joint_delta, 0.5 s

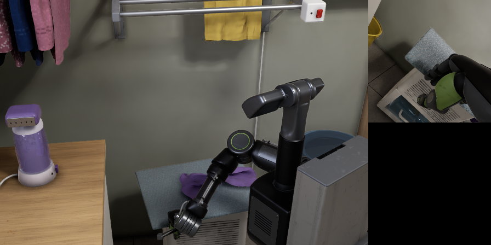R joints 99 -10 60 99 -121 -93 139, 406 124 20, 19 -9 -98, 89 -40 21, 31, tips 16 26 113, 25 73 114, 7 74 115, -12 47 64, -26 44 58. Torso joints 494. Camera -578 814 1149, 70 -52 -50, -60 -80 -1

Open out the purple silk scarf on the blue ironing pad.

R495528473476484535486501t500500500i500500500m500500500r500500500l500500500
